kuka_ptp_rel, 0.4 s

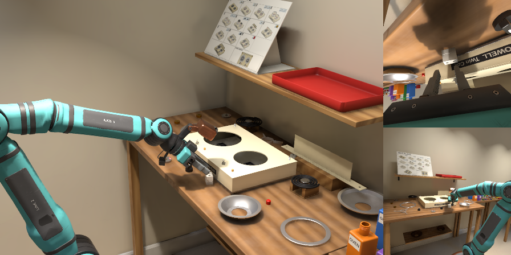R joints 17 -25 135 -37 30 48, 491 -201 66, 56 -48 -67, 64 76 -1, 34. Base. Camera -606 -1194 826, 67 64 -38, 69 -72 -1

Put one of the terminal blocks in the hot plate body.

PTP_REL {A1 -0.74, A2 0.95, A3 0.67, A4 -7.55, A5 -1.34, A6 7.83}
